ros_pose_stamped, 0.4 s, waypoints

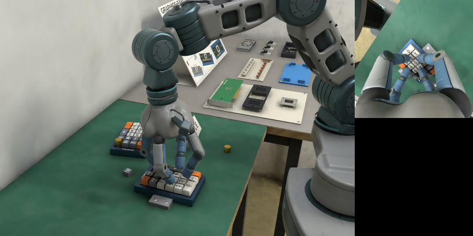R 412 -37 58, -15 6 -99, 92 -35 -16, 37, tips 0 -26 157, 27 0 158, 0 30 159, -26 0 157. Base. Camera 405 638 530, 0 -89 -46, -100 -1 1
pose: {position: {x: 0.4119, y: -0.0374, z: 0.0580}, orientation: {x: -0.820, y: -0.566, z: 0.046, w: 0.067}}
gripper: {position: 0.0367}
thumb: {thumb_x: 0.0000, thumb_y: -0.0260, thumb_z: 0.1571}
index: {index_x: 0.0268, index_y: 0.0000, index_z: 0.1576}
middle: {middle_x: 0.0000, middle_y: 0.0297, middle_z: 0.1592}
ring: {ring_x: -0.0262, ring_y: 0.0000, ring_z: 0.1571}
base: {forward: 0.0000, left: 0.0000, turn_left: 0.000}

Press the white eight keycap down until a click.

pose: {position: {x: 0.4109, y: -0.0373, z: 0.0616}, orientation: {x: -0.820, y: -0.567, z: 0.047, w: 0.069}}
gripper: {position: 0.0346}
thumb: {thumb_x: 0.0000, thumb_y: -0.0262, thumb_z: 0.1572}
index: {index_x: 0.0263, index_y: 0.0000, index_z: 0.1571}
middle: {middle_x: 0.0000, middle_y: 0.0275, middle_z: 0.1586}
ring: {ring_x: -0.0264, ring_y: 0.0000, ring_z: 0.1570}
base: {forward: 0.0001, left: 0.0000, turn_left: 0.000}
